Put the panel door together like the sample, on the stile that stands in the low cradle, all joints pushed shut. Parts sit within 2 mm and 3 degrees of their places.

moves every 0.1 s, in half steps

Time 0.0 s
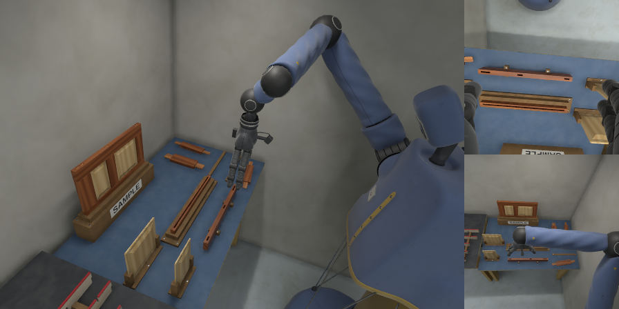C535 R525652447499600500469499405152t500408677i515590678m485590678e597547530

R501498497
R501496497
R501490497e498496501
R503482497e498488501
R503476497e496480501
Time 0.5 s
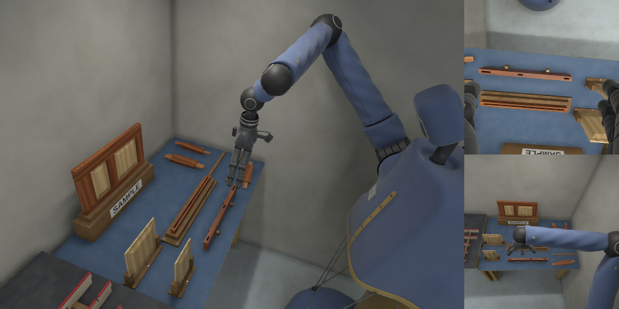C535 R525651447500600500469499405152t500408677i515590678m485590678e597546530

R503470497e496474501
R501462497e496466501
R501454497e496462501
R501448497e498458501
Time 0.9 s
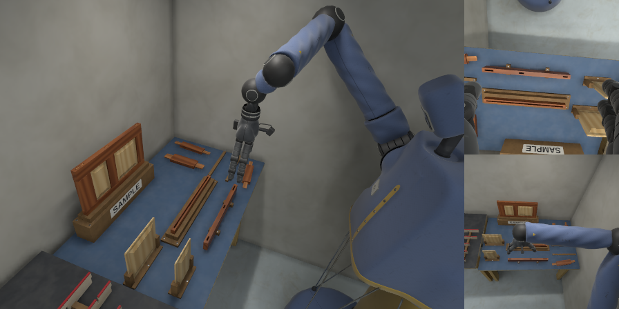C535 R526643447500600500469499405152t500408677i515590678m485590678e597539530

R501446497e500456500
R501448497e500456500
R501452497e498458501
R501454497e496460501
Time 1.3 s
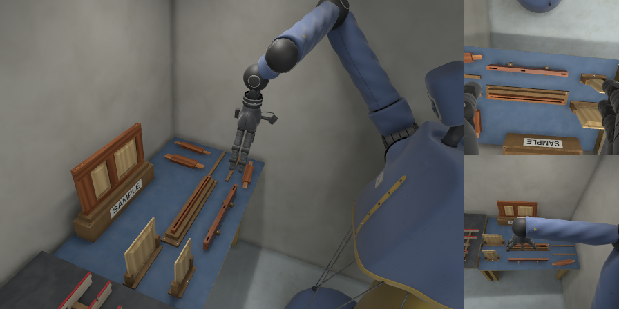C535 R526633447500600500469499405152t500408677i515590678m485590678e598529530

R501454497e496460501
R503454497e496460501
R503454497e498460501
R501456497e498460501
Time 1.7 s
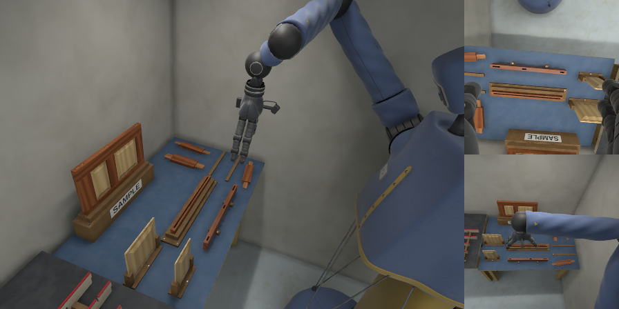C535 R526623447500600500469499405152t500408677i515590678m485590678e598520530

R500458496e496462501
R500456496e496462501
R503456497e498460501
R503456497e498460501
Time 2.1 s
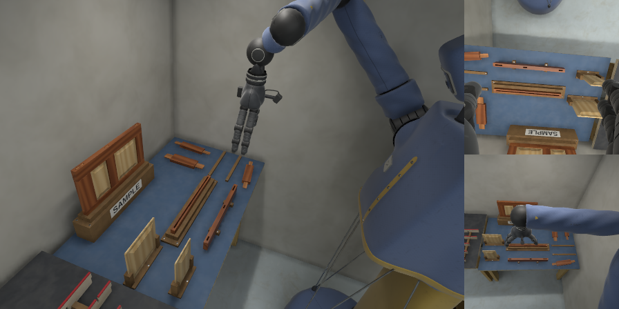C535 R525615447500600500469499405152t500408677i515590678m485590678e598511530

R503458497e496462501
R501456497e496462501
R501454497e496462501
R501454497e496460501
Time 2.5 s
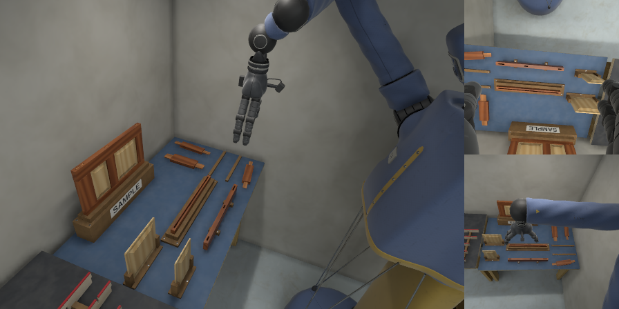C535 R525606447500600500469499405152t500408677i515590678m485590678e598502530

R502454495e498458501
R503454497e498460501
R503456497e496462501
R501456497e496462501
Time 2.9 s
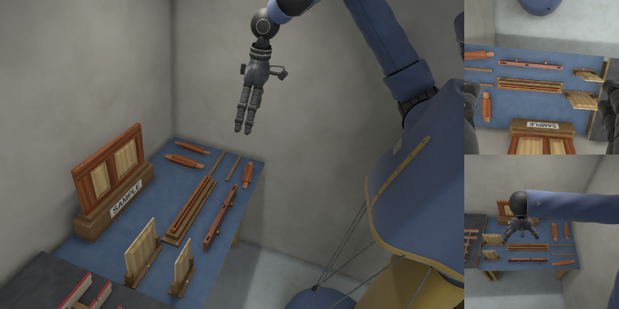C535 R526597447500600500469499405152t500408677i515590678m485590678e598493530

R500456496e496460501
R500456496e496460501
R503454497e496460501
R503454497e497460503
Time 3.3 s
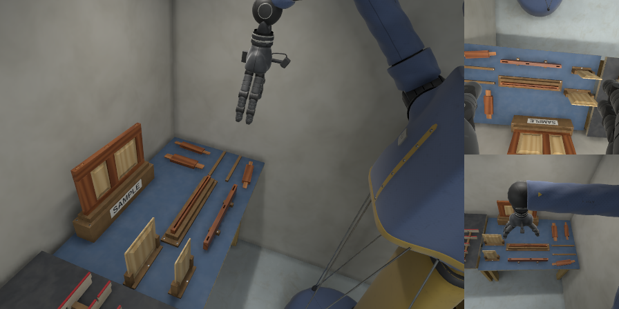C535 R525588447500600500469499405152t500408677i515590678m485590678e598484530

R503454497e498458501
R501452497e498458501
R501454497e498460501
R502456495e496462501
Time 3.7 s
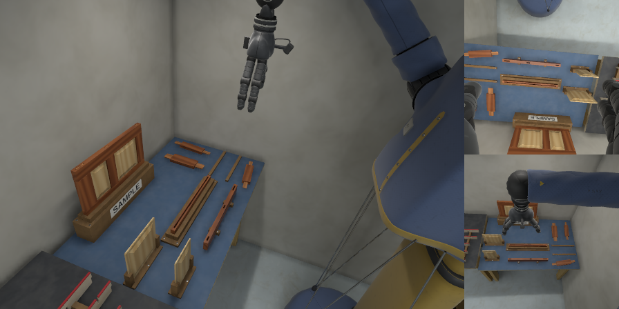C535 R525578447500600500469499405152t500408677i515590678m485590678e598475530

R502456495e496462501
R502456495e496462501
R501458497e496462501
R501460497e496462501
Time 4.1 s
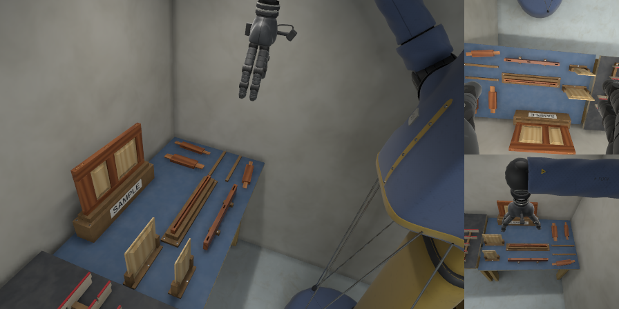C535 R525570447500600500469499405152t500408677i515590678m485590678e598466530

R503464497e494464502
R503472497e493472503
R503480497e495484504
R502488495e496494501
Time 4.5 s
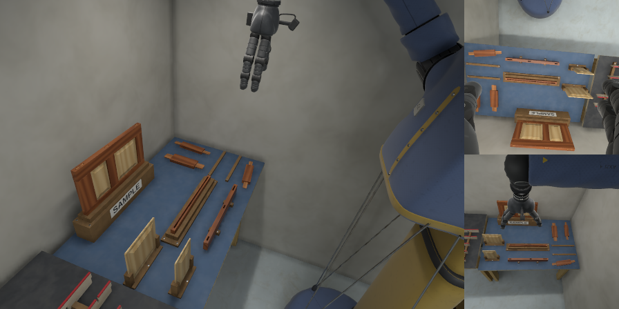C535 R525564447500600500469499405152t500408677i515590678m485590678e597459530

hold
hold
hold
B501501500
B504506500
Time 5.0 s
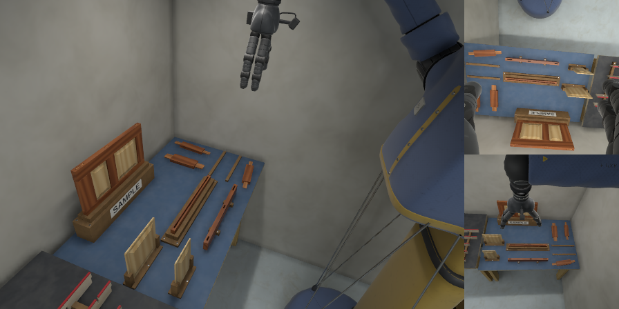C535 R525564447499600500469499405152t500408677i515590678m485590678e597459530

B509514500
B515522500
R494500490 B520529500
B525536500
